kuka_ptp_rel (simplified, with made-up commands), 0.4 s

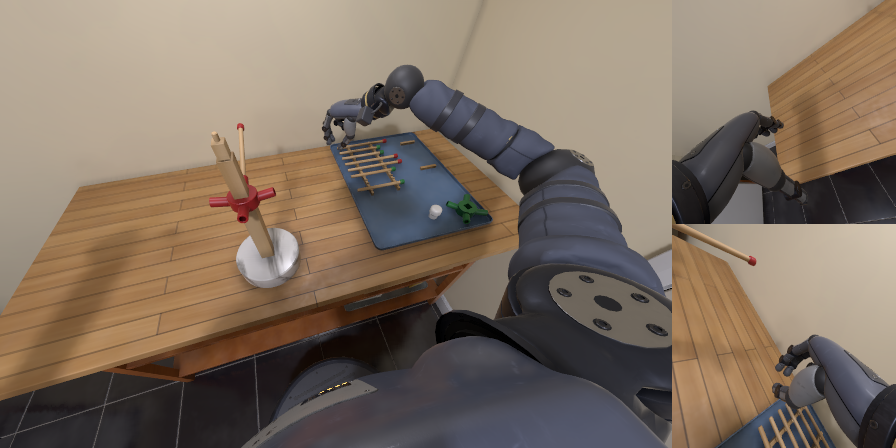R joints 70 61 -57 100 77 -54 5, 618 -261 170, 23 12 -97, 83 50 26, 17, tips 15 31 124, 24 62 125, 6 63 125, -10 40 66, -21 39 60. L joints 74 106 -50 127 93 -73 26, 380 420 234, 0 0 -100, -100 0 0, 96, tips 15 12 123, 21 -106 124, 4 -106 125, -13 -107 122, -28 -104 102. Torso joints 601. Base. Camera 119 -32 506, 56 -26 -78, -42 -91 0

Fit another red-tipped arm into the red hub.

R: PTP_REL {A1 -3.28, A2 3.09, A3 -0.46, A4 -3.41, A5 -9.06, A6 0.55, A7 11.33}
R: GRIP(16.2)
